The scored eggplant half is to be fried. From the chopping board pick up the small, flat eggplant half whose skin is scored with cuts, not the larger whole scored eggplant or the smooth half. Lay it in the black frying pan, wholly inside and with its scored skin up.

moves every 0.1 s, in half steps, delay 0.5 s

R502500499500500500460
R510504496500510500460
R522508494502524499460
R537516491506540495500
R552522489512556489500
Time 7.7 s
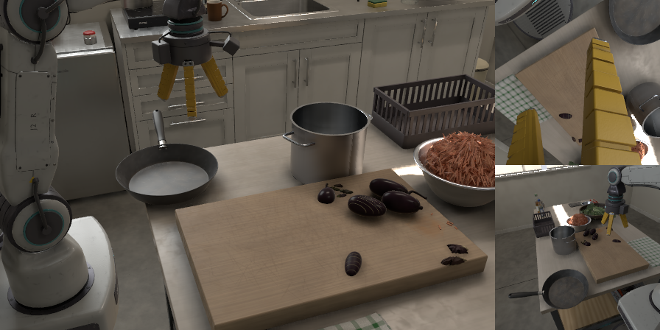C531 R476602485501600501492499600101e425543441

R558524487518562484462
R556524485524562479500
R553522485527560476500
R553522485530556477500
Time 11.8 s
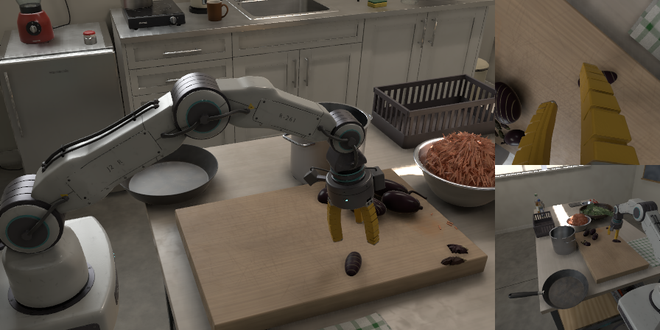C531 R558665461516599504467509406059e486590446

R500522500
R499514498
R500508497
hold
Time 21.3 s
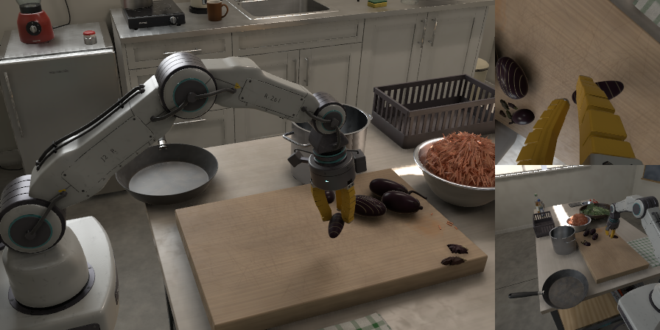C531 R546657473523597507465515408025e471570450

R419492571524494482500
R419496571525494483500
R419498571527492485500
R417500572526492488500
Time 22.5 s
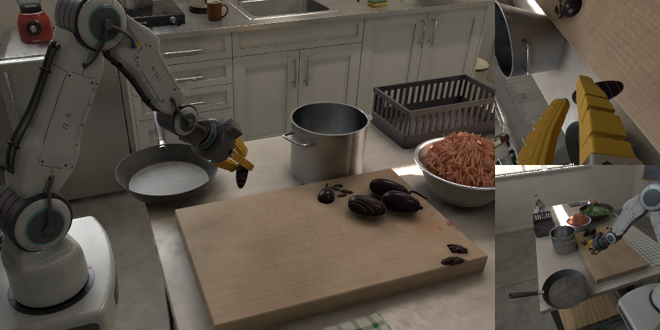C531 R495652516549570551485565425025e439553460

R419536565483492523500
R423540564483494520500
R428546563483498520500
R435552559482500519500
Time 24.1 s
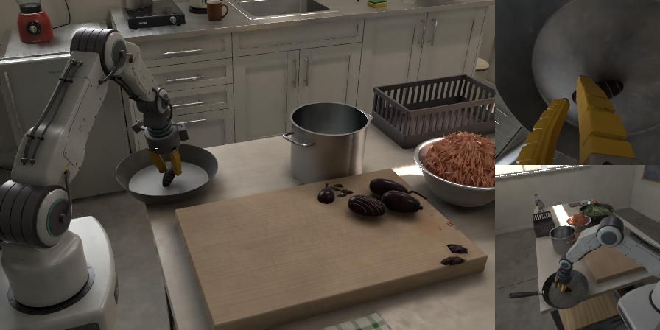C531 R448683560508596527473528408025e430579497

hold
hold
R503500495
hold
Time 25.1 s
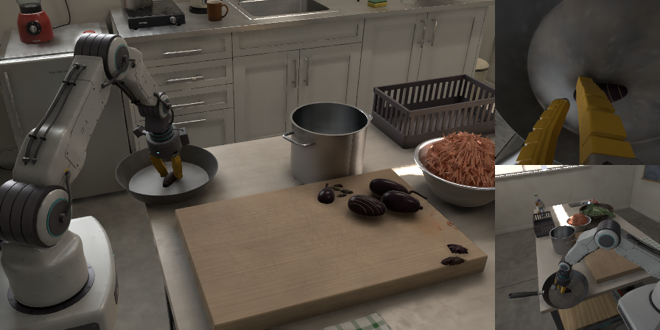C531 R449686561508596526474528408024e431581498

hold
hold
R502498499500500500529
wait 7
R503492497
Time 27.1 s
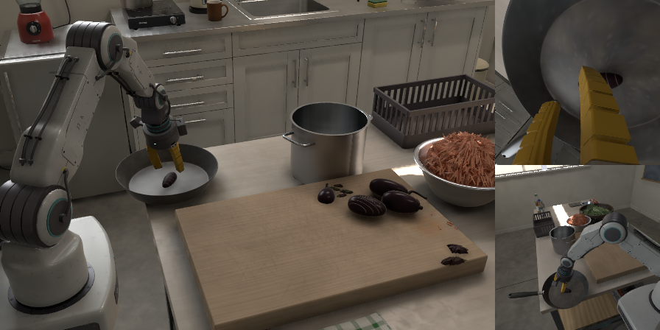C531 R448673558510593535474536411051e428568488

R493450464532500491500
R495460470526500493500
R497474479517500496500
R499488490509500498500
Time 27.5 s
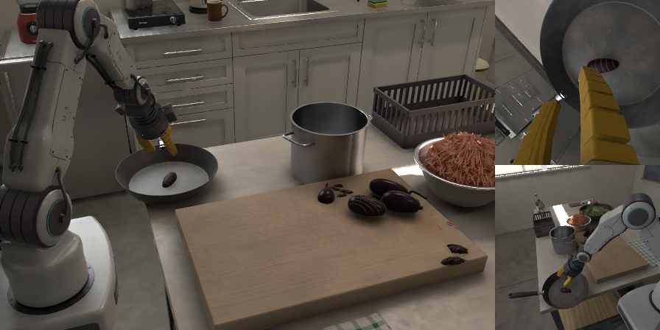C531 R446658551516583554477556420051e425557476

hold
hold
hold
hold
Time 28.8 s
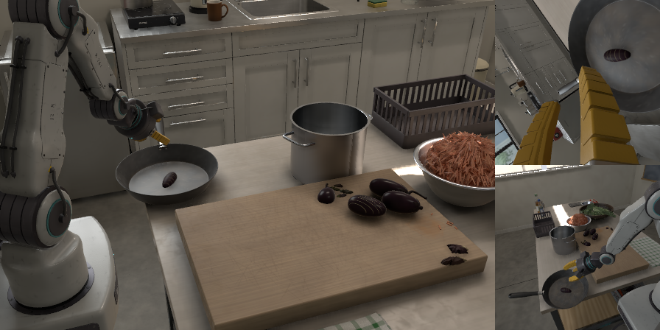C531 R443646543521564574482577438051e421550464

done
